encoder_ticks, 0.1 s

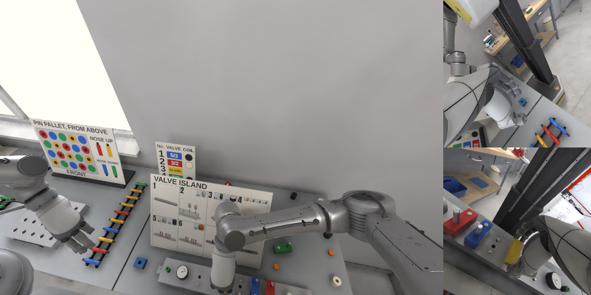R joints 55 21 -90 118 87 -76 -76, 263 26 69, 0 0 -100, -100 0 0, 59, tips 12 13 134, 26 88 135, 6 88 135, -12 47 60. L joints 58 111 -98 129 130 -52 -112, 257 464 202, 0 0 -100, 36 93 0, 45, tips 14 -20 134, 26 -81 136, 6 -81 135, -11 -44 71. Torso joints 914. Base. Head 11 43. Camera 136 19 767, 72 13 -69, 18 -98 0
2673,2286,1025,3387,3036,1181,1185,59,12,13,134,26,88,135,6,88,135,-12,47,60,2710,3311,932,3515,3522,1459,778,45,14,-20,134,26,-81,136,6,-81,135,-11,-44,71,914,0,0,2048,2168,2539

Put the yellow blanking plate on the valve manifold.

2669,2286,1025,3378,3041,1183,1181,44,15,37,131,25,77,134,6,77,133,-12,47,60,2710,3311,932,3515,3522,1459,779,45,13,-20,134,26,-82,136,6,-82,135,-11,-44,71,914,0,0,2048,2168,2539
